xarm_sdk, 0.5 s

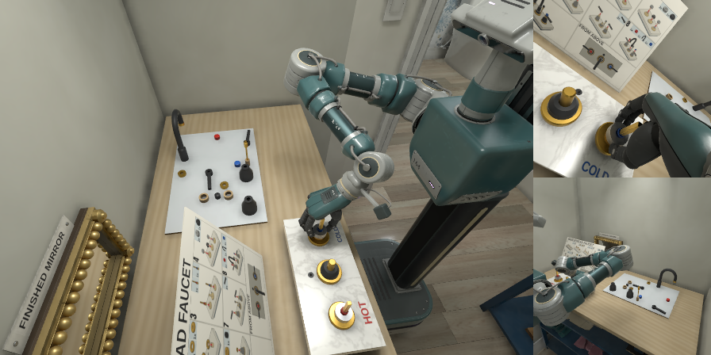R 394 86 87, 1 3 -100, 100 3 1, 30, tips 15 23 124, 23 68 125, 7 67 125, -10 43 56, -22 42 51. Base. Camera 566 456 717, -7 -67 -74, -99 12 -2
arm.set_servo_cartesian([394.1, 86.5, 87.2, 179.3, -2.0, 91.6])
arm.set_gripper_position(265)
arm.move_thumb(15.0, 22.8, 124.0)
arm.move_index(23.4, 68.0, 125.4)
arm.move_middle(6.7, 67.2, 125.0)
arm.move_ring(-10.0, 43.3, 55.9)
arm.move_little(-21.7, 42.2, 51.1)
base.move(0.0, 0.0, 0.0)

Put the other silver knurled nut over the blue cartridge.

arm.set_servo_cartesian([394.4, 86.3, 85.9, 180.0, -1.9, 71.5])
arm.set_gripper_position(132)
arm.move_thumb(15.7, 35.0, 121.3)
arm.move_index(22.2, 60.2, 123.4)
arm.move_middle(6.8, 64.1, 124.1)
arm.move_ring(-10.0, 43.0, 55.9)
arm.move_little(-21.1, 41.6, 51.3)
base.move(0.0, -0.1, 0.0)
